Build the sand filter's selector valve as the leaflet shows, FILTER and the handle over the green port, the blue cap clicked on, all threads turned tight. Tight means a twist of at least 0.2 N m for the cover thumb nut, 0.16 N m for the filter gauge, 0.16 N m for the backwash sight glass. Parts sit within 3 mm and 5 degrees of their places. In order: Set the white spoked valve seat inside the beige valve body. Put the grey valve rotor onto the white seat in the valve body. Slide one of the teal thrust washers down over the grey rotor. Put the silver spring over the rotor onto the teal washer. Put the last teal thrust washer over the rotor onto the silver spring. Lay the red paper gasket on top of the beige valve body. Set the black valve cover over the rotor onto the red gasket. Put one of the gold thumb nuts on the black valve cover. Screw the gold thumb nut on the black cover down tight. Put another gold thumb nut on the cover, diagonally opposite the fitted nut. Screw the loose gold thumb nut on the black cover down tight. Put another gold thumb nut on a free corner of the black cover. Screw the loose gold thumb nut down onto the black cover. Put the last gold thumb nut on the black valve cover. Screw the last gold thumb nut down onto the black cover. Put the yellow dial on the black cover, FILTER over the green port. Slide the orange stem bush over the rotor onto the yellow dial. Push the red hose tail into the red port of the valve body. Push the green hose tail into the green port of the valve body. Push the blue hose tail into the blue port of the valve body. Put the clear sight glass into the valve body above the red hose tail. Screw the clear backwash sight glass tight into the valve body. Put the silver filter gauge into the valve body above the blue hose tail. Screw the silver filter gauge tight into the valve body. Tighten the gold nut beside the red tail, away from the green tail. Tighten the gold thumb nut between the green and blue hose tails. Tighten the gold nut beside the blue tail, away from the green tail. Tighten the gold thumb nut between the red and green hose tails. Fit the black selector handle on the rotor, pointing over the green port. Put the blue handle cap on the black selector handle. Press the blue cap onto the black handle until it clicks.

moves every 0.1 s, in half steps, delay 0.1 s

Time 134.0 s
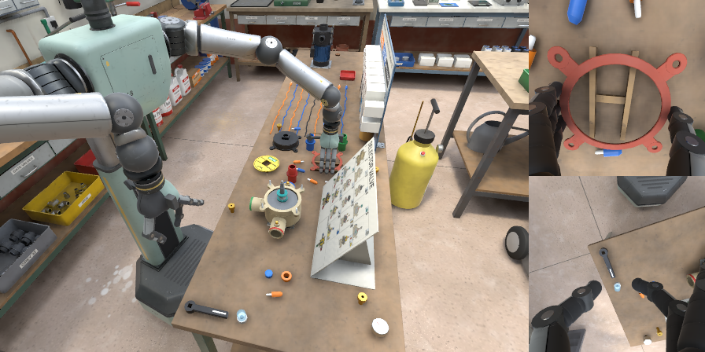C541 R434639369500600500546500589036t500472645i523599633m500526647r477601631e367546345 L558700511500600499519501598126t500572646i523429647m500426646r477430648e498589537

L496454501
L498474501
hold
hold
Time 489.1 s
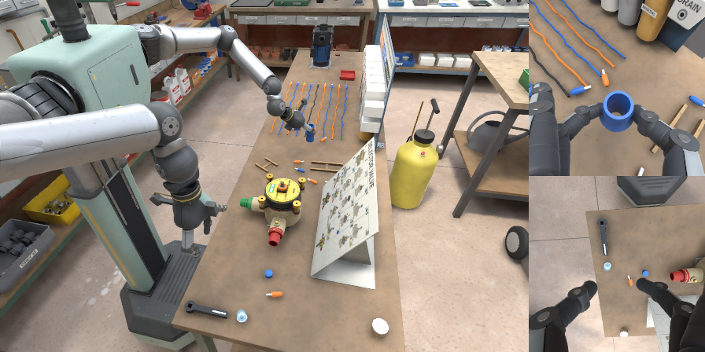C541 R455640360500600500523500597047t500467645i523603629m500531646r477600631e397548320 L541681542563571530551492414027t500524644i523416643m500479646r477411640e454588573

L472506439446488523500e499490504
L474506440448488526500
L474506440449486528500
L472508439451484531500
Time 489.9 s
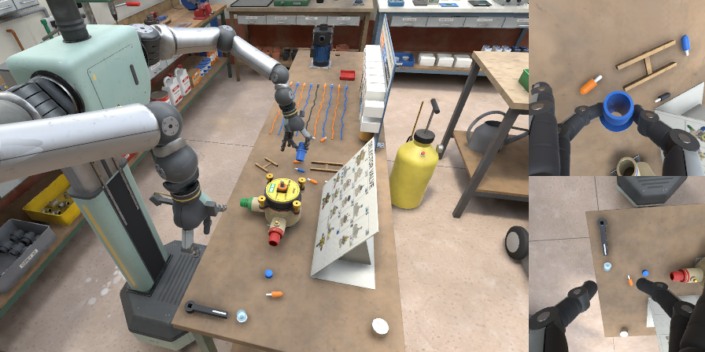C541 R455640360500600500523500597047t500467645i523603629m500531646r477600631e397548320 L529686515527593476577464448027t500524644i523416643m500479646r477411640e454588573

L474510442462484542500
L474510440464486544500
L476514442468488545500
L477516445469488548500
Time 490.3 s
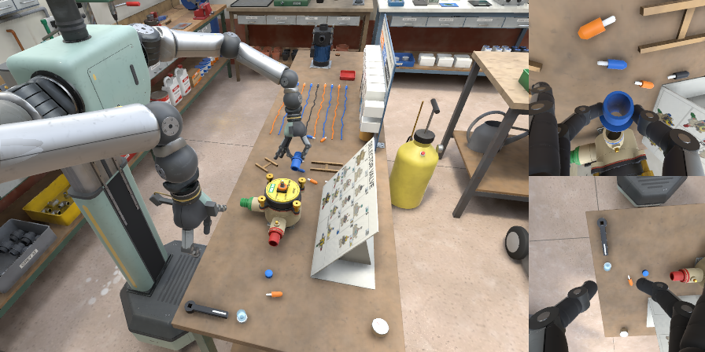C541 R455640360500600500523500597047t500467645i523603629m500531646r477600631e397548320 L524688501503587451592478467027t500524644i523416643m500479646r477411640e459594565

L476520448475490539500
L480526451486496521500
L483526462496500507500
L486528474499500502500
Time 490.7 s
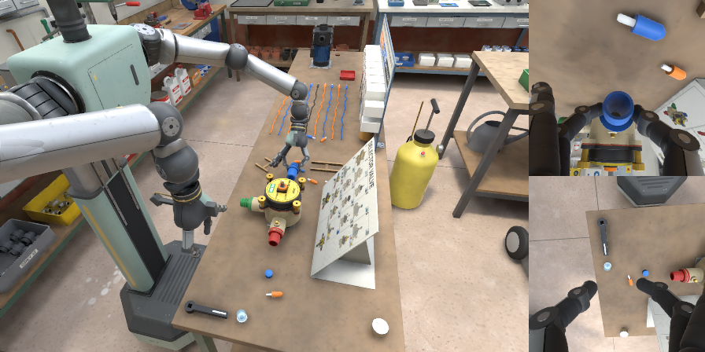C541 R455640360500600500523500597047t500467645i523603629m500531646r477600631e397548320 L519693489484575436597499475027t500524644i523416643m500479646r477411640e465601552

L493520486
L497508495
L498500499
hold
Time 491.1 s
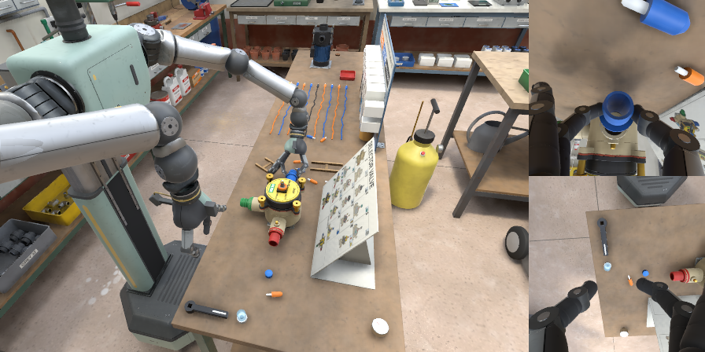C541 R455640360500600500523500597047t500467645i523603629m500531646r477600631e396548320 L518697486484575436597500475027t500524644i523416643m500479646r477411640e466603549

hold
L493494496496498501500
L491490494493498502500
L493492496
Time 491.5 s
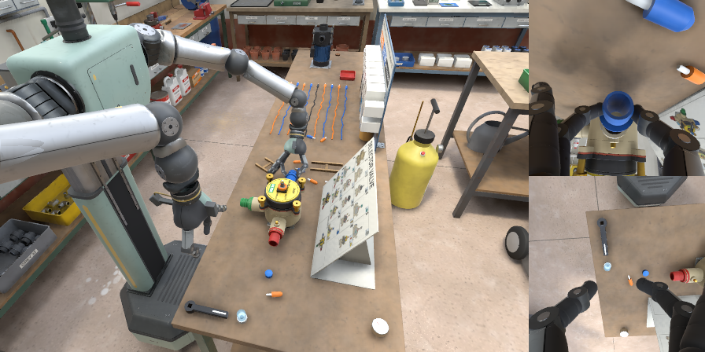C541 R455640360500600500523500597047t500467645i523603629m500531646r477600631e397548320 L517697485484574435597500476027t500524644i523416643m500479646r477411640e465604550

hold
L496498499
hold
Lt500477491i500495497m500534483
L499498498t500470486m500543474
L498498493498502499500t500469485m500544473
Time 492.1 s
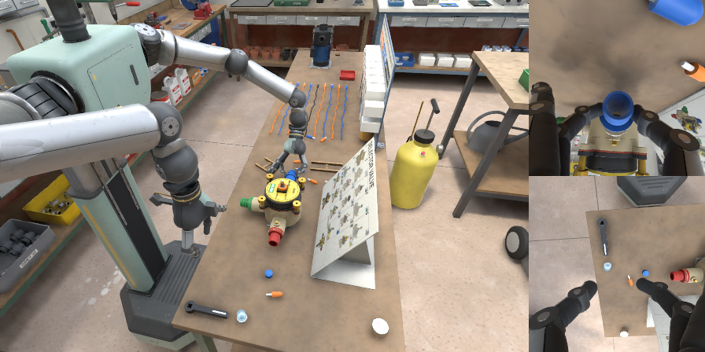C541 R455640360500600500523500597047t500467645i523603629m500531646r477600631e397548320 L517697484483573434597500476027t500524644i523415643m500479646r477411640e465604550

L496498491t500469485m500545472
L496498491500500500500
L494498490
L494498490
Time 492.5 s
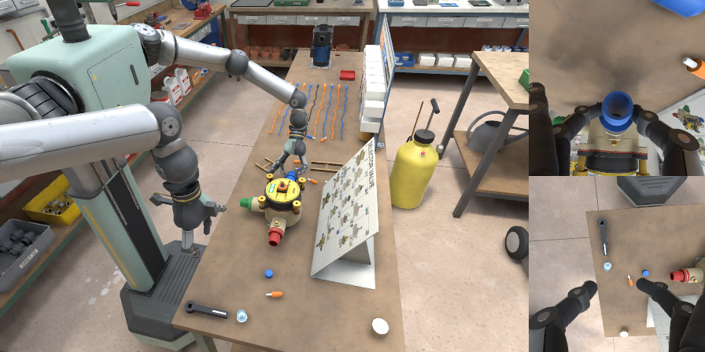C541 R455640360500600500523500597047t500467645i523603629m500531646r477600631e397548320 L517697483483573433597500475026t500523644i523411640m500479646r477411640e465604549

L494498490
L494498490
hold
hold
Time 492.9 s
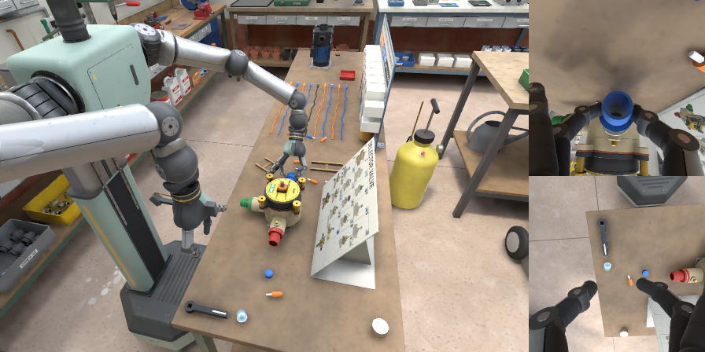C541 R455640360500600500523500597047t500467645i523603629m500531646r477600631e397548320 L516697481483573433597500475026t500523644i523411640m500479646r477411640e465605549

hold
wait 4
L494498492
L490496483
L490496477
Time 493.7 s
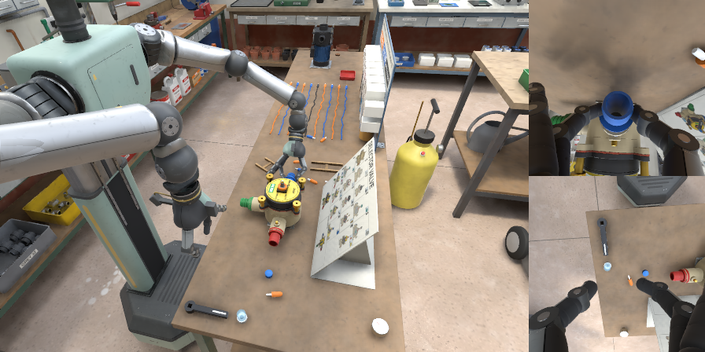C541 R455640360500600500523500597047t500467645i523603629m500531646r477600631e397548320 L516697479483573433597500476026t500523644i523411640m500479646r477411640e465605549

L490498477
L490498477
L490498477
L490498481
